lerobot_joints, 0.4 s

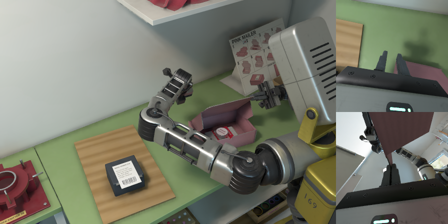R joints 56 44 -70 74 -3 77 35, 464 -104 232, -17 95 27, -79 4 -62, 2. L joints 99 38 -101 85 -102 63 51, 611 182 193, 49 -7 -87, -3 -100 6, 26. Torso joints 407. Base. Camera -439 636 1060, 72 -29 -63, -39 -92 -2
{"right_j1.pos": 55.7, "right_j2.pos": 43.9, "right_j3.pos": -69.6, "right_j4.pos": 73.8, "right_j5.pos": -2.8, "right_j6.pos": 76.5, "right_j7.pos": 34.6, "right_grip.pos": 2, "left_j1.pos": 99.1, "left_j2.pos": 37.7, "left_j3.pos": -101.0, "left_j4.pos": 84.5, "left_j5.pos": -102.4, "left_j6.pos": 62.6, "left_j7.pos": 50.8, "left_grip.pos": 24, "t1.pos": 406.5, "forward.pos": 0.0, "left.pos": 0.0, "turn_left.pos": 0.0}

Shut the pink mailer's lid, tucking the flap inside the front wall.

{"right_j1.pos": 55.8, "right_j2.pos": 43.8, "right_j3.pos": -69.7, "right_j4.pos": 73.6, "right_j5.pos": -2.9, "right_j6.pos": 76.6, "right_j7.pos": 34.7, "right_grip.pos": 0, "left_j1.pos": 95.4, "left_j2.pos": 15.9, "left_j3.pos": -97.0, "left_j4.pos": 53.8, "left_j5.pos": -88.8, "left_j6.pos": 71.5, "left_j7.pos": 36.6, "left_grip.pos": 73, "t1.pos": 406.6, "forward.pos": 0.0, "left.pos": 0.1, "turn_left.pos": 0.0}
